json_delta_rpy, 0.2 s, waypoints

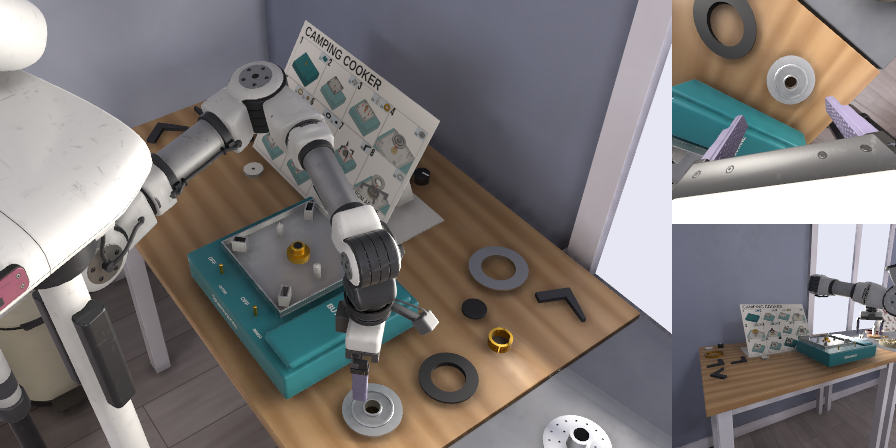R 412 -370 115, 0 0 -100, -92 -39 0, 110. Base. Camera -202 -727 1089, 60 40 -70, 55 -83 -1

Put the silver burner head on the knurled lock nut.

{"arm": {"position": {"x": -9.8, "y": -14.3, "z": -29.5}, "rotation": {"roll": -0.3, "pitch": 0.1, "yaw": 0.0}}, "base": {"forward": -0.1, "left": 0.1, "turn_left": 0.0}}
